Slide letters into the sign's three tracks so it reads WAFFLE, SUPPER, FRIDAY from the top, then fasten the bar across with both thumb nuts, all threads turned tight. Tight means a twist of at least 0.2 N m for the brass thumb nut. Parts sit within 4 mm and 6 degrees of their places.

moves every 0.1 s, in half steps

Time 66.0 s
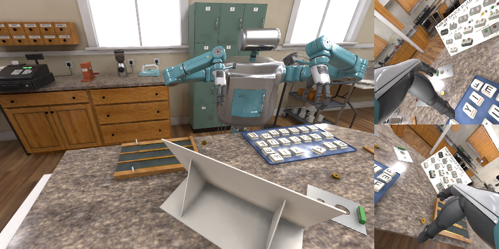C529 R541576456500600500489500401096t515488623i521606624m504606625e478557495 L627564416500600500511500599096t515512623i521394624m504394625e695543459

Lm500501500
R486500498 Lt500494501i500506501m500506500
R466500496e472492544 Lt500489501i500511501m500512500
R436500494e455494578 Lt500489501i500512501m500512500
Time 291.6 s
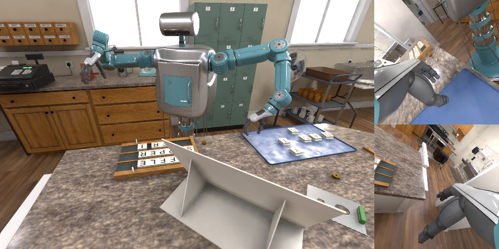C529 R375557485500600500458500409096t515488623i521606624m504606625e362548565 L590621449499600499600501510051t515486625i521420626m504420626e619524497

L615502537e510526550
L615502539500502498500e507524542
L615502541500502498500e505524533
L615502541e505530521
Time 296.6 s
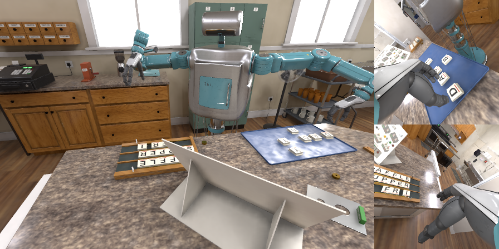C529 R432557475500600500458500409096t515488623i521606624m504606625e419548555 L702607457501600500600499505051t515486625i521421626m504420626e679537501

L511480484499506492500e498482488
L512476478500508490500e497476481
L512472474502512488500
L513468470502514486500
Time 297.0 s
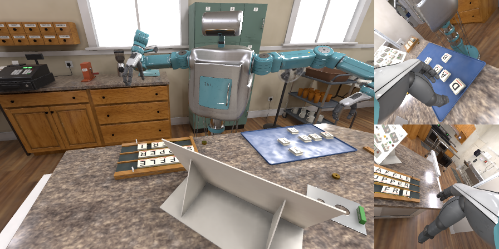C529 R432557475500600500458500409096t515488623i521606624m504606625e419548555 L705601452510600501599490497051t515486625i521421626m504420626e679533496

L512466463501514484500
L509466459501516484500e495476467
L505466454503518484500e492474460
L503466448503520482500e493478458
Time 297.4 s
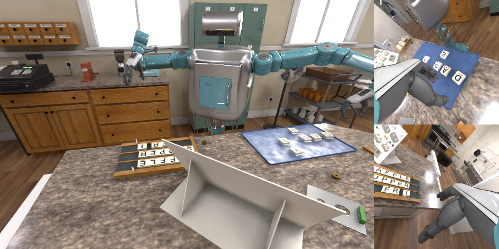C529 R432557475500600500458500409096t515488623i521606624m504606625e419548555 L707593443522598500596479484051t515486625i521421626m504420626e678528489

L499468443503520482500e491482456
L493472442503522484500e489486454
L487478441502522486500e489492456
L484486439504522487500e486494451
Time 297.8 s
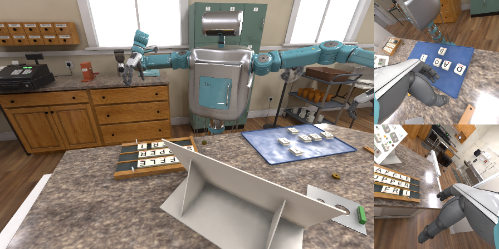C529 R432557475500600500458500409096t515488623i521606624m504606625e419548555 L705587430532595497589468468051t515486625i521421626m504420626e675525480

L482492438504524487500e486500449
L477500442504524488500e488508451
L475508445504522490500e487512455
L474516449505520493500e485518455
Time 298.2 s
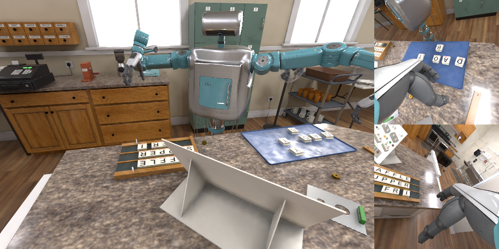C529 R432557475500600500458500409096t515488623i521606624m504606625e419548555 L701587419539592495581463454051t515486625i521421626m504420626e672526469

L473524455505520495500e486522459
L472532463505518497500e490526464
L473538469504514501500e491534470
L471544479505510505500e492538476
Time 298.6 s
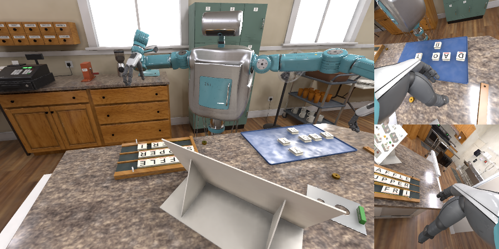C529 R432557475500600500458500409096t515488623i521606624m504606625e419548555 L694595410539592494573465442051t515486625i521421626m504420626e669532461

L467550489505506509500e497544481
L466552496504502511500e499548492
L471554505504500513500e501546496
L477552515506496515500e502536500
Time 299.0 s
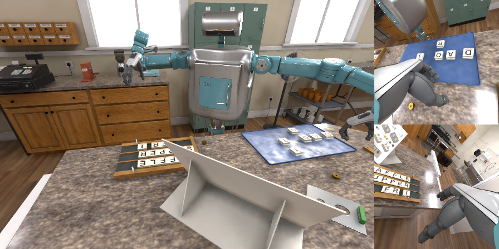C529 R432557475500600500458500409096t515488623i521606624m504606625e419548555 L688606410531595497575473439051t515486625i521421626m504420626e669542459

L486548526506492515500e506542513
L496544534504488513500e510546524
L509540544504484511500e513546533
L518534552504482511500e512540538
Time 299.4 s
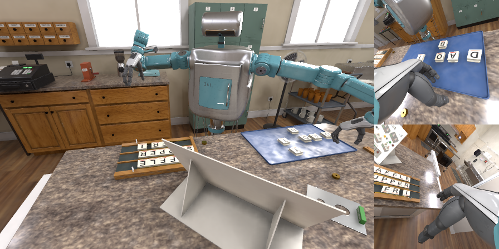C529 R432557475500600500458500409096t515488623i521606624m504606625e419548555 L687616418523597503582482446051t515486625i521421626m504420626e670551463

L520524552503482509500e514528539
L516520553503480509500e513524545
L511516555500476512500e514526551
L505510554498474514500e515522555
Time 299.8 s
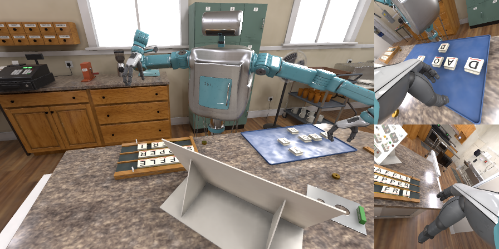C529 R432557475500600500458500409096t515488623i521606624m504606625e419548555 L690620430514599507591490460051t515486625i521421626m504420626e673557472

L505504554498474514500e513520557
L506496552496474513500e508522562
L510490552496474512500e509514558
L514486551496474510500e507506558
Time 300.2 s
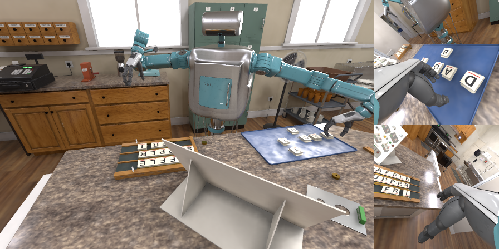C529 R432557475500600500458500409096t515488623i521606624m504606625e419548555 L691619440504600506597497477051t515486625i521421626m504420626e676561486

L519480548495476507500e503504557
L519476546495478505500e504502549
L519476544497480504500e503494545
L518476539498482502500
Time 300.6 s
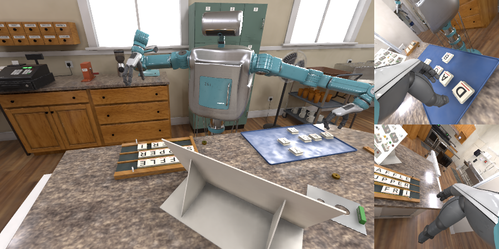C529 R432557475500600500458500409096t515488623i521606624m504606625e419548555 L695614450499600503600501494051t515486625i521421626m504420626e677561497

L517476533498484500500
L516480529498488500500
L512484524498490500500
L509486518498492500500
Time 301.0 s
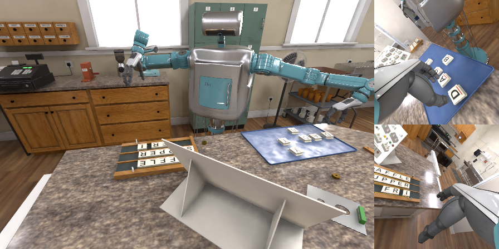C529 R432557475500600500458500409096t515488623i521606624m504606625e419548555 L699609457499600500600501505051t515486625i521421626m504420626e677560504

L506490513
L503494507500498498500
hold
L500500500500500500500
hold
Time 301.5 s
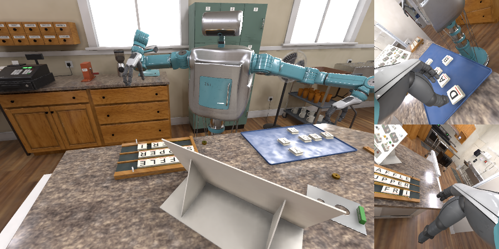C529 R432557475500600500458500409096t515488623i521606624m504606625e419548555 L699608458500600500600500506051t515486625i521421626m504420626e677560506

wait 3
L498500500
hold
hold
L500514500i500499500
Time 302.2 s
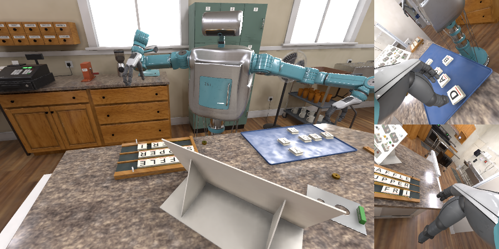C529 R432557475500600500458500409096t515488623i521606624m504606625e419548555 L699608458500600500600500506051t515486625i521421626m504420626e677560506

L500528500500500502500
L502546500
L502556500500500502500
L500550500500500502500
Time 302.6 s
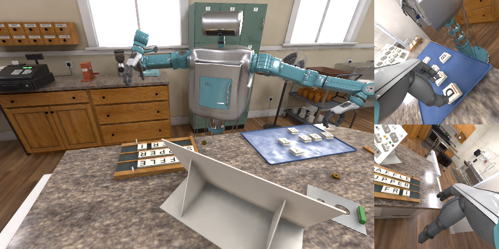C529 R432557475500600500458500409096t515488623i521606624m504606625e419548555 L699615458499600500600501506051t515486625i521420626m504420626e676563504

L500534500
L500518500
hold
hold
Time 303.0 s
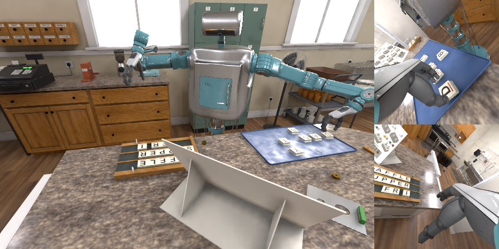C529 R432557475500600500458500409096t515488623i521606624m504606625e419548555 L699622458498600500600502506051t515486625i521420626m504420626e675565503

hold
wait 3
L498514500
L496528499
L498534500e499506494
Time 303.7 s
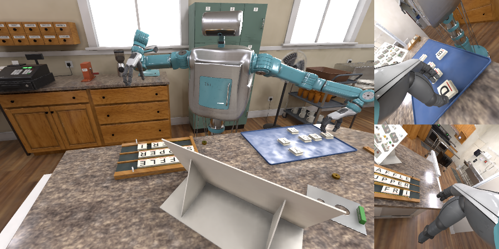C529 R432557475500600500458500409096t515488623i521606624m504606625e419548555 L699624458498600500600502506051t515486625i521420626m504420626e675567503

L498532500t500497500i500503500m501503500
L500524500t500495500i500505500m501505500
L500516500i500505500m500505500
Lt500495500i500505500m500505500
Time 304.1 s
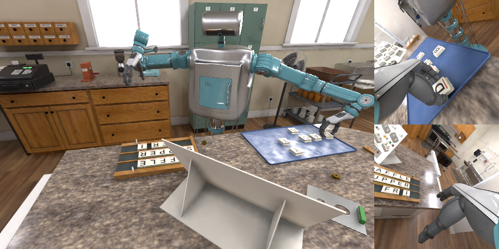C529 R432557475500600500458500409096t515488623i521606624m504606625e419548555 L699629458498600500600502506044t515483625i521424626m504425626e675568501

L500506500t500491499i500506499m500503499
Lt501479495i500512497m500506498
L500504500t502471492i500516496m500508497
L498496500t501475494i500513497m500507498
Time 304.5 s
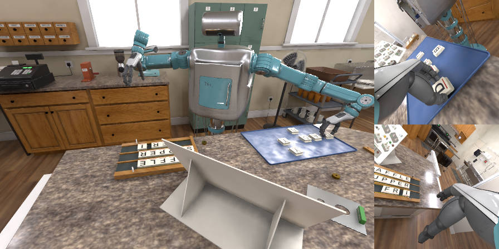C529 R432557475500600500458500409096t515488623i521606624m504606625e419548555 L699630458499600500600501506039t516480624i521427625m504427625e675568501

L498484500t501478495
L500470502t501481496i499512498
L500460502t501483497i499510498m500506499
L500464500500500498500t501485497i499509498m500505499
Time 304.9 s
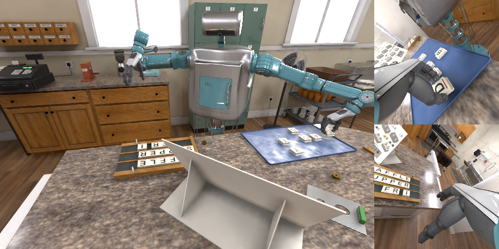C529 R432557475500600500458500409096t515488623i521606624m504606625e419548555 L699624458498600500600502506039t515481624i521427625m504427625e675566503

L500474500t501487498i500508499
L500486500500500498500t501488498i500507499m500504499
Lt501489498
Lt501490498
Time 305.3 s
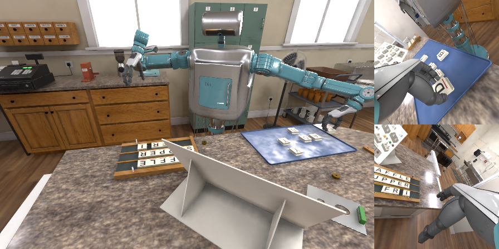C529 R432557475500600500458500409096t515488623i521606624m504606625e419548555 L699621458500600500600500506040t515481624i521427626m504427625e675565505

Li500506499
B501499499
Lt501488498i500507498 B506492489
Lt501487498i500508498m500505499 B514481472
Lt501486498 B522471456
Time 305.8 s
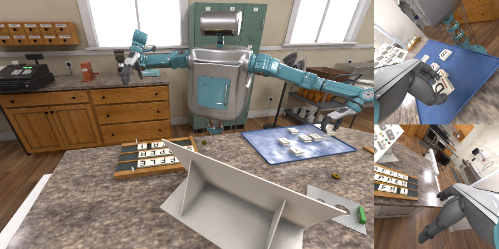C529 R427557479499600500454499411096t515488623i521606624m504606625e416548559 L692621451499600500600501502040t516481624i521427625m504427625e669565499

Lt501484497i500509498 B525466449
B523467452
B517476465
B508490484
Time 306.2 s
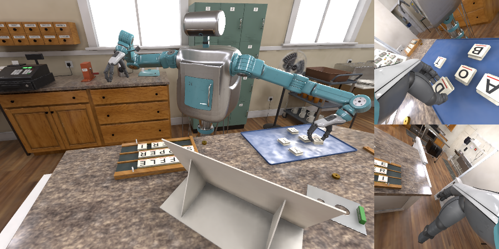C529 R403558494500600500443500418096t515488623i521606624m504606625e404548576 L663620431500600500599500489039t516481624i521427625m504427625e647565480

hold
hold
hold
hold
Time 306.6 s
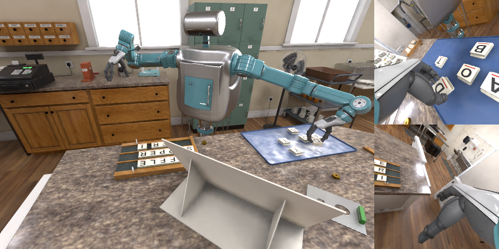C529 R403557495500600500442500419096t515488623i521606624m504606625e404548576 L661621430500600500599500488039t516481624i521427625m504427625e647565480

Lt501485498i499509499
hold
hold
Lt500487498i500508499
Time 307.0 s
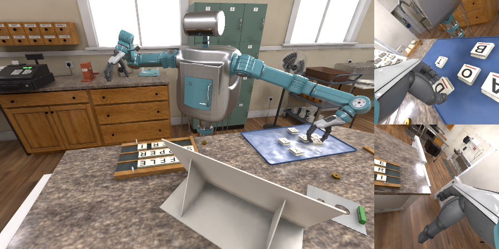C529 R402557495500600500442500419096t515488623i521606624m504606625e404548576 L661621430500600500599500488039t516481625i521427625m504427625e647565480

Lt500489498i500507499m501504499
Lt500491498i500506499m501503499
L490500498t500492499i500505499
L468500495t500493499m500503499
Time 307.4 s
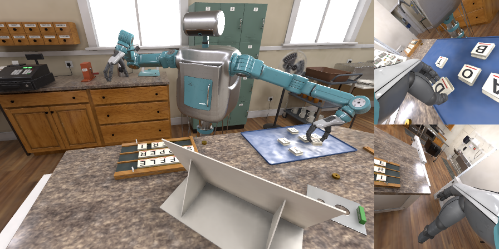C529 R402557495500600500442500419096t515488623i521606624m504606625e404548576 L660621430500600500599500488040t515481625i521427626m505426625e646565480

L439500488498498500500t500490499i500506499m500504499
L408500483498496500500t501489498
L386498479498496502500t501488498i500506499
L378498478498494502500
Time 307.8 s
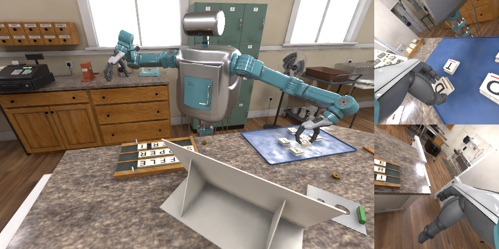C529 R402557495500600500442500419096t515488623i521606624m504606625e404548576 L642621426501600499599499490040t515481625i521427625m505426625e645570487

L376498480t501489498e492518513
L375498482498496502500
L375498482497494504500
L377500482
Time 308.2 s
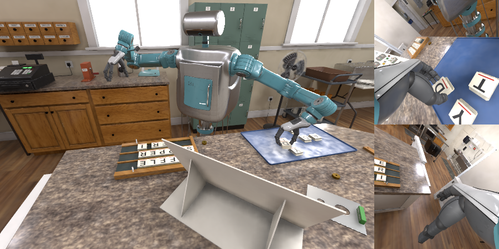C529 R402557495500600500442500419096t515488623i521606624m504606625e404548576 L619620423501600497600499493040t516481624i521427625m505426625e643574488

L377500484498496502500
L377498486498496502500
L375498485498494502500
L374498487
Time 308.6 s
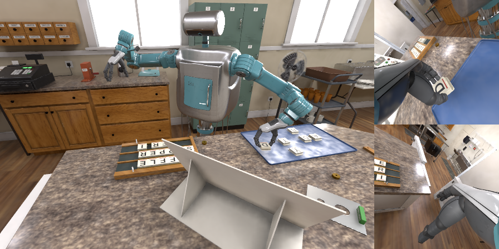C529 R402557495500600500442500419096t515488623i521606624m504606625e404548576 L592620420501600496600499496040t516481624i521427625m505426625e641577481

L376498488498496502500
L376498488497496504500
L376498490497494504500
L376500492
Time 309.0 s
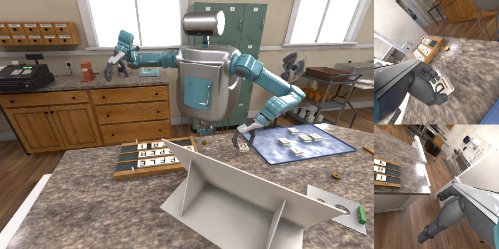C529 R402557495500600500442500419096t515488623i521606624m504606625e404548576 L562620417501600495600499500040t516481624i521427625m505426625e638577465

L380500492498496502500
L388498494496496501500
L393498495498494502500e434534430
L389500496498494502500e409568449
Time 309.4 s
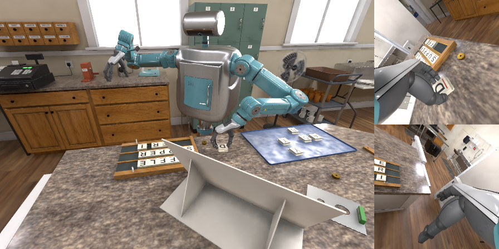C529 R402557495500600500442500419096t515488623i521606624m504606625e404548576 L540620417501600494600499502040t516481624i521427625m505426625e627579445

L379500496497496504500e387578457
L375498498497496504500e377568461
L375498498498496502500e373556469
L376498500496496501500
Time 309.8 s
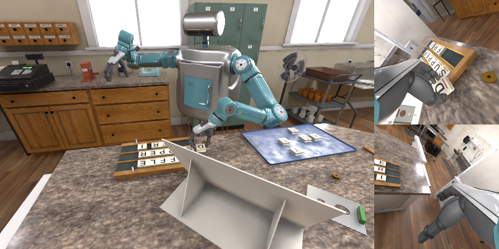C529 R402557495500600500442500419096t515488623i521606624m504606625e404548576 L511620416500600493600500506040t516481624i521427625m505426625e601593437

L376498502496496501500
L376498504498496502500
L376498504498496502500
L378500504498494502500
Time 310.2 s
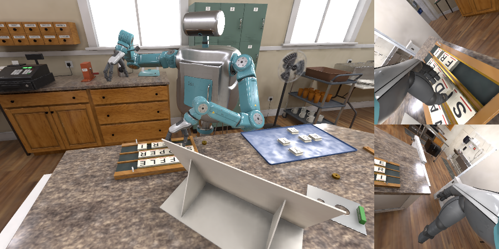C529 R402557495500600500442500419096t515488623i521606624m504606625e404548576 L484619417500600491600501509040t516481624i521427625m505426625e573597434

L377500506498494502500
L377500508498496502500
L377500508498496502500e396462501
L377500508498496502500e398454505
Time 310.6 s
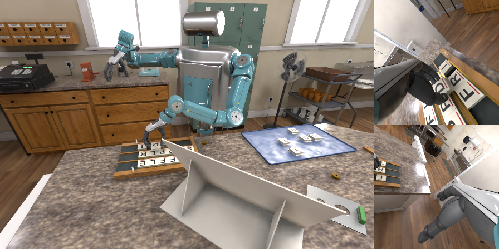C529 R402557495500600500442500419096t515488623i521606624m504606625e404548576 L461619419501600490599501512040t516481624i521427625m505426625e549592436

L379500508498494502500e395452521
L378502514498496502500e395438525
L382502513497496504500e399418522
L408502507497496504500e419422525
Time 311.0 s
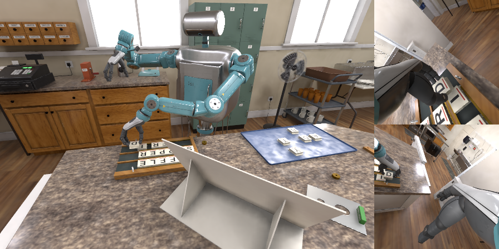C529 R402557495500600500442500419096t515488623i521606624m504606625e404548576 L431619423501599488599501515040t516481624i521427625m505426625e526578440

L437500504e439440528
L467502501500498502500e468470519
Le491492505
hold
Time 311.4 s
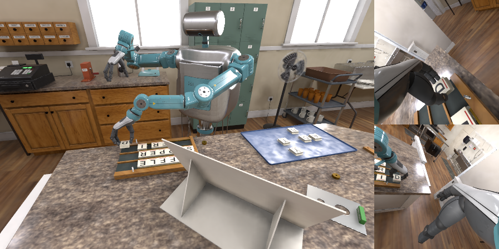C529 R402557495500600500442500419096t515488623i521606624m504606625e404548576 L423619424501599488599501517040t516481624i521427625m505426625e517569445

hold
hold
hold
hold
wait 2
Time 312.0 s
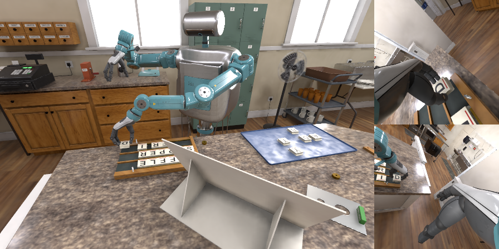C529 R402557495500600500442500419096t515488623i521606624m504606625e404548576 L423619423500599488599502517040t516481624i521427625m505426625e517569445

L502512498500500498500
L507524497503502496500e498494500
L504528499e498494498
L502522498e500498498
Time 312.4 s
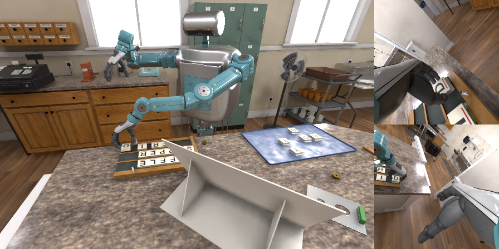C529 R402557495500600500442500419096t515488623i521606624m504606625e404548576 L424623423502599489599500516040t516481624i521427625m505426625e517568445

L503514507e502504498
L504506513502500500500e507504495
L507506507512500502500t502488498i499507499e510502487
L512508500522500504500e513502482
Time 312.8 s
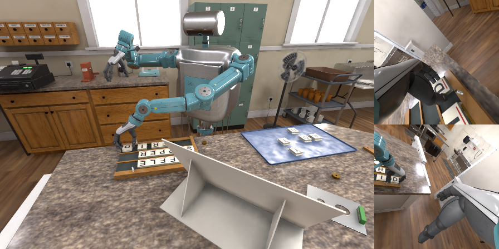C529 R402557495500600500442500419096t515488623i521606624m504606625e404548576 L424625424501600492599500516040t515481624i521426626m504426625e518569443

L521508497518500503500e524506476
L526506500510500502500e533510469
L534504504e541510462
L539504506t502492499i500506499
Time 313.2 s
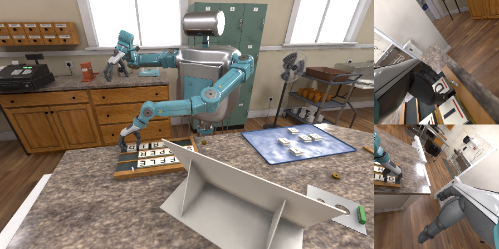C529 R402557495500600500442500419096t515488623i521606624m504606625e404548576 L431626424499600500599501516040t516481624i520426626m504426625e525571437

L543504507500498498500t500497500i500502500m500501500
L545506509t500501500i500499500m500499500
L541508509t500501500i500499500m500498500
L536506506t500502500i500498500m500498500
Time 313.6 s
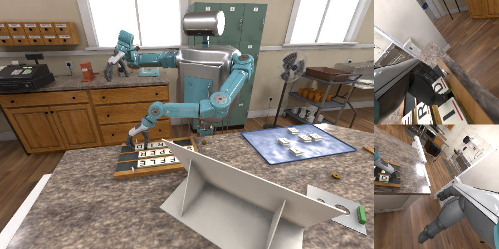C529 R402557495500600500442500419096t515488623i521606624m504606625e404548576 L440627426500600500599500517043t515482625i521425626m504424625e535574430

L526500502498500500500t500502500i500498500m500498500
L516498503t500504500i500496500m500496500
L508498501m500497500
hold
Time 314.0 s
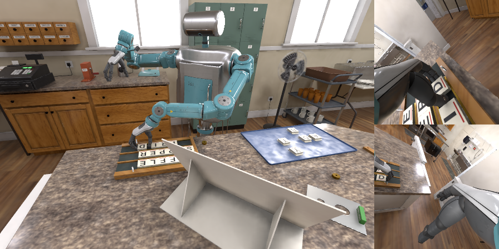C529 R402557495500600500442500419096t515488623i521606624m504606625e404548576 L443627427500600500599500517050t515486625i521421626m504421626e539575428

hold
hold
hold
Le500516510
Le498534524
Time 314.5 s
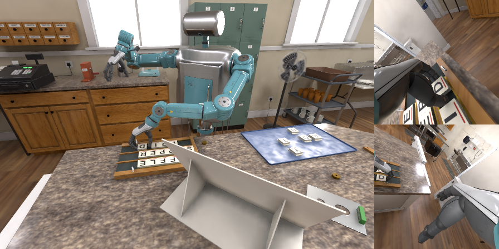C529 R402557495500600500442500419096t515488623i521606624m504606625e404548576 L443627427500600500599500517051t515486625i521421626m504421626e539577429

Le497542532
L500500500e494542534
Lt500499500e492540537
Le490536539
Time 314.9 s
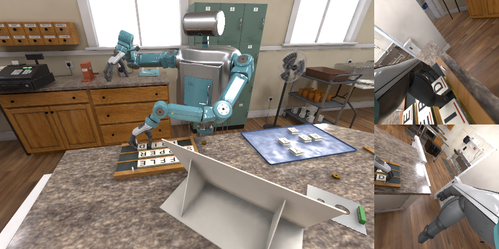C529 R402557495500600500442500419096t515488623i521606624m504606625e404548576 L443627426500600500599500517050t515486625i521421626m504421626e538586436

Le487532540
Le488526535
hold
hold
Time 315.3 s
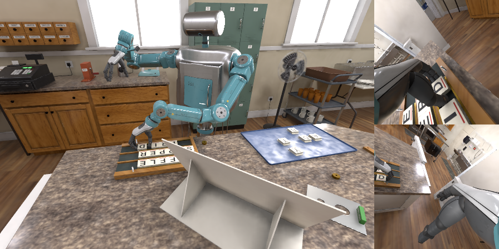C529 R402557495500600500442500419096t515488623i521606624m504606625e404548576 L443627427500600500599500517050t515485625i521421626m504421626e536591443

L500498500t500501500
L500488500m500499500
L502474498
L521466495
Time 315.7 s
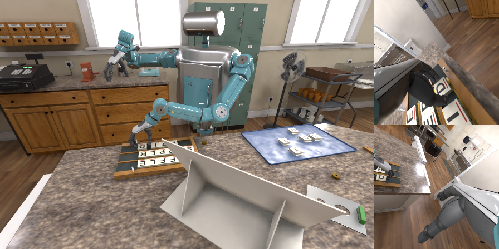C529 R402557495500600500442500419096t515488623i521606624m504606625e404548576 L443623426500600500599500517051t515486625i521421626m504420626e536590442

L544466489
L578478482
L607492479502498500500e598524470
L623502478
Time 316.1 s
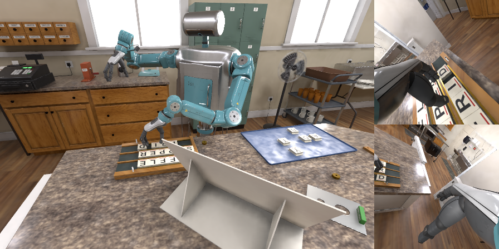C529 R402557495500600500442500419096t515488623i521606624m504606625e404548576 L462619422499600499598501518051t515486625i521421626m504420626e550594437

L627504478
L625504482
L624502484
L628502487
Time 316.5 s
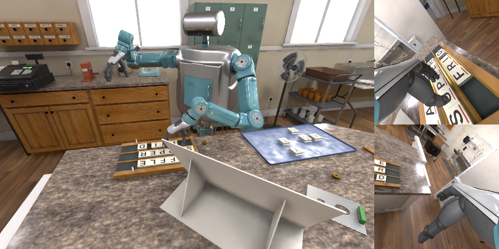C529 R402557495500600500442500419096t515488623i521606624m504606625e404548576 L489619418499600499598501518051t515486625i521421626m504420626e576597434

L628504487
L627504491
L627504492
L626504496
